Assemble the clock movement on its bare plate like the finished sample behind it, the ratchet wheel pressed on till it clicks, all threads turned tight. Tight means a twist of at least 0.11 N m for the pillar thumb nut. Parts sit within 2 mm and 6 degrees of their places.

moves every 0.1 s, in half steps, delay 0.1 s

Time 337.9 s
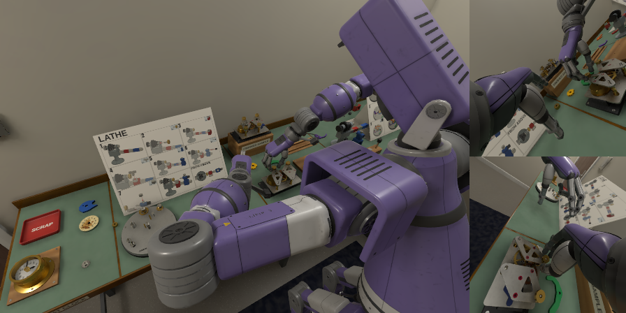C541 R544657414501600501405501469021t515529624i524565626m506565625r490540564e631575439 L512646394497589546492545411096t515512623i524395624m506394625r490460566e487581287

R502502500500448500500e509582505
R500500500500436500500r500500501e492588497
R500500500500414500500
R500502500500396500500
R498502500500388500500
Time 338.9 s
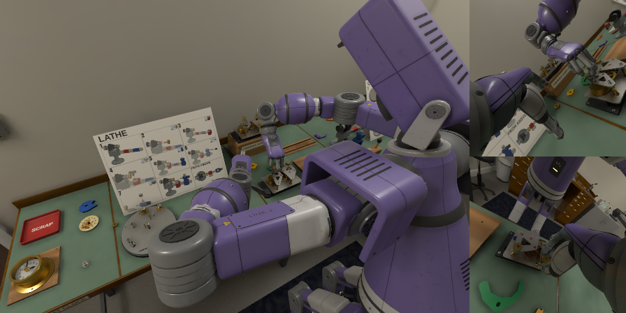C541 R544657414499600498540499408021t515529624i524565626m506565625r490540566e603599429 L512646394497589546492545411096t515512623i524395624m506394625r490460566e487581287

R498500502504450498500e457486470
hold
hold
R500500500
hold
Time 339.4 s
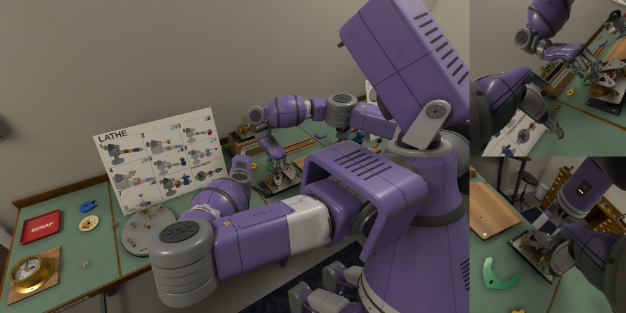C541 R543657414500600499567499426021t515529624i524565626m506565625r490540566e594597422 L512646394497589546492545411096t515512623i524395624m506394625r490460566e487581287

hold
Rt500504501i500494500m500495500
hold
Rt500504500i500494500m500495500
Rt500506500i500496500m500495500
Rt500506500i500499500m500499500
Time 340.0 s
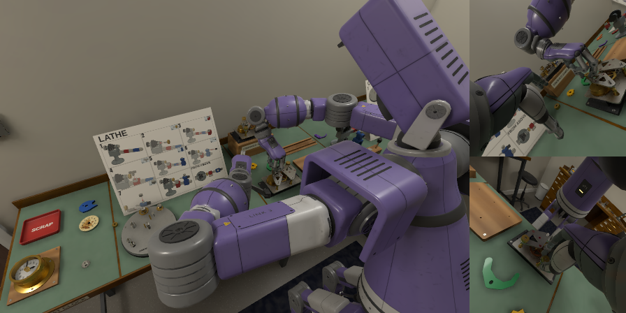C541 R543657414500600500567499425013t515532625i524560626m506561626r490540566e594597422 L512646394497589546492545411096t515512623i524395624m506394625r490460566e487581287

Rt500504499i499496499m500498499
Rt501510496i498493497m500495497r500500498
Rt502515494i498490496m500491496r500500497
R500500500500520500500t502516494i498490496m500491496
R500500500500564500500r500500497
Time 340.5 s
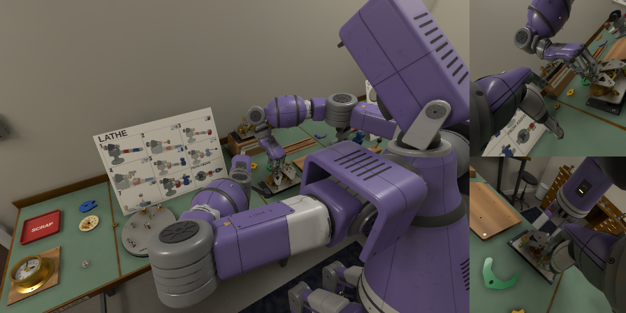C541 R543657414500600500567500425010t515534624i524559626m506559625r490540564e594597422 L512646394497589546492545411096t515512623i524395624m506394625r490460566e487581287

R502500502500598500500m499493497r500500497e579510553
R502500502500608502500
R502500500500612500500r500500497e607506552
R502500500500614500500
R502500500500612502500e604488537
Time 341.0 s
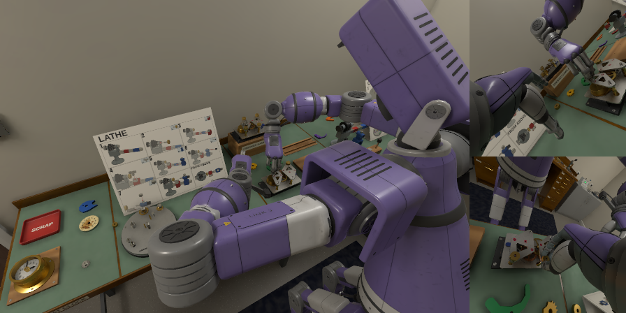C541 R544657414501600501491501400009t514535624i524558625m505558625r490540560e614599434 L512646394497589546492545411096t515512623i524395624m506394625r490460566e487581287

R502500500500610502500r500501498
R500500500500598502500e562444518
R500498500500578502500e529418509
R500498500500562502500t504516494r500501498e506410501
R500500500498556500500
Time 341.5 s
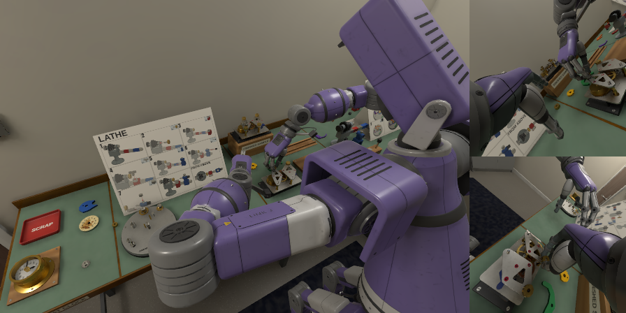C541 R544657414501600501415501447009t514535624i524558625m505558625r490541557e633588440 L512646394497589546492545411096t515512623i524395624m506394625r490460566e487581287

R500500500498554500500
R502500498500554500500
R500500498500556500500
R500498498500558500500
R500500498500564500500
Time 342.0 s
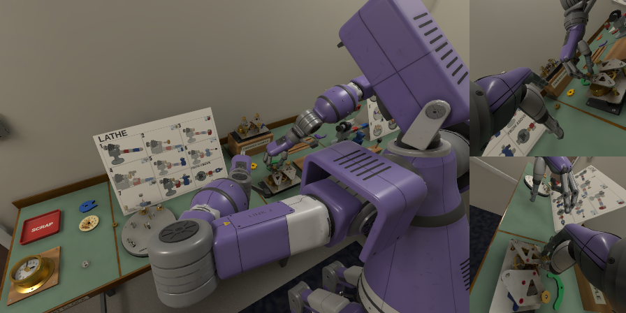C541 R544657414501600500400501495009t515535624i524559625m505558625r490542556e632577440 L512646394497589546492545411096t515512623i524395624m506394625r490460566e487581287

R498500498500584500500e474540498
R498498498500604500500
R498498498502614500500e422534481
R498498498502614500500
R498498498502614500500e404532463
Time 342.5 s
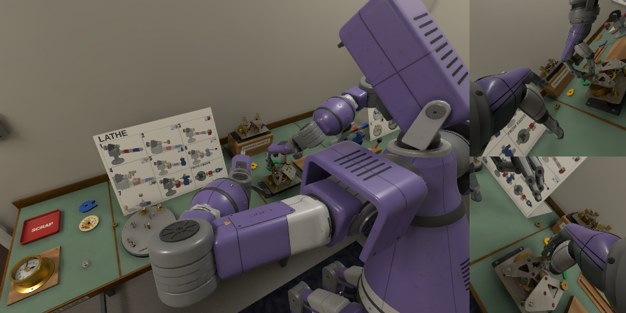C541 R544657414500600499427501569009t515535624i524559625m505558625r490542556e623587438 L512646394497589546492545411096t515512623i524395624m506394625r490460566e487581287

R498498498502598500500
R498498498502558498500
hold
R500498500500504498500
hold
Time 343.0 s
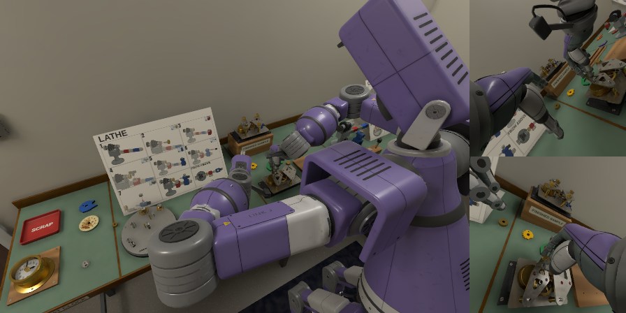C541 R544657413500600500486500599009t515535624i524558625m505558625r490542556e607593431 L512646394497589546492545411096t515512623i524395624m506394625r490460566e487581287

Rt502510497i499494498m501496498r500501500
R500498500502496500500t500502500i500498500m500499500r500501500
R500500500502482502500t500499500i500501500m500501500r500499500
R500500500502442504500t500499500i500502500m499501500r500499500e542474522
R502502500502408504500t500499500i500502500m500502500
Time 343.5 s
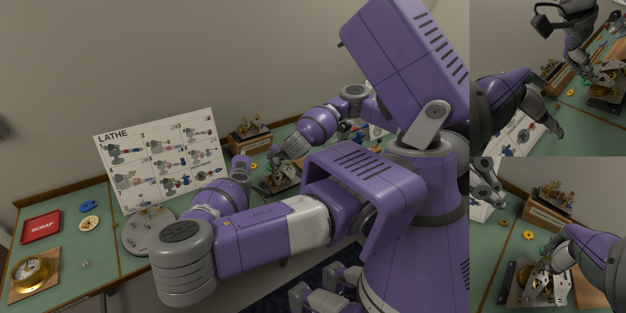C541 R544657414499600501481498598011t515533624i524559626m505559625r490543556e608593432 L512646394497589546492545411096t515512623i524395624m506394625r490460566e487581287

R504502502502394504500t500498500i500503500m500502500e594470536
R504502502500390504500t500497500i500503500m500504500
R506504503500388504500t499496499e594466521
R504504504498398504500i500502500
R502504504498426502500t498496500
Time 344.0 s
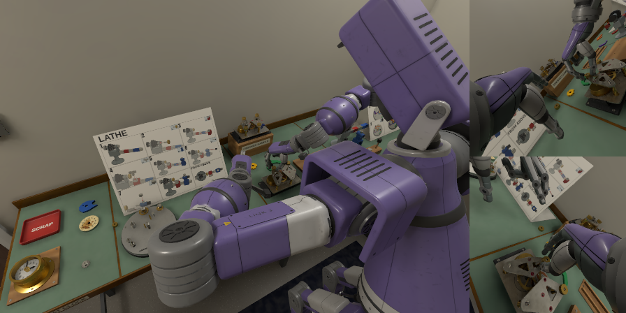C541 R544657414495600500409495542017t516532624i524563626m505563625r490542556e630584440 L512646394497589546492545411096t515512623i524395624m506394625r490460566e487581287

R500502504498452502500i500501500r500500502e506460497
R500500502498462502500t500500501m501501500r500499505
R500500500498464500500r500498506
R500500496498464498500r500498506e447420475
R496500500500468500500r500500505e411388444
